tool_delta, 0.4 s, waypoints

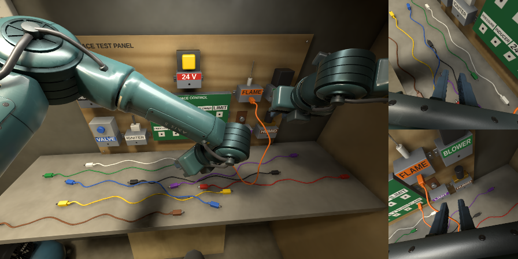R 239 218 384, 9 70 71, 98 5 -17, 20. L -37 340 319, -52 72 46, 65 -1 76, 20. Base. Head 0 35. Camera 479, 0 58 81, 100 0 0

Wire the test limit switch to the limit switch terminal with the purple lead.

R472572545484498521500 L478488509522498475500 B500500500
